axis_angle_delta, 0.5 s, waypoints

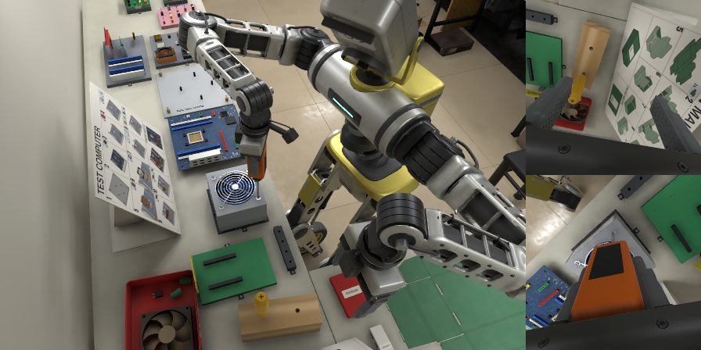R 317 -49 250, 0 0 -100, 66 75 0, 42. L 348 334 331, 16 -5 -99, 26 97 0, 88. Base. Camera 609 482 996, -31 -52 -80, -86 51 -1

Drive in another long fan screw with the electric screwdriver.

right position: 0.0 0.0 -0.9; rotation: 0.72 0.44 0.53 0.1; gripper: 3.2
left position: 0.1 0.0 0.0; rotation: 0.09 0.99 -0.08 0.1
base: 0.0 0.0 0.0
